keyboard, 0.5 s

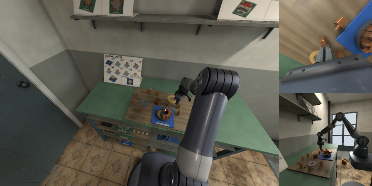R 322 630 489, 0 100 0, -75 0 -66, 5. Base. Camera 690, 0 72 70, 100 0 0

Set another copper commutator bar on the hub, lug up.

> a23 r80 s20 q16 x5
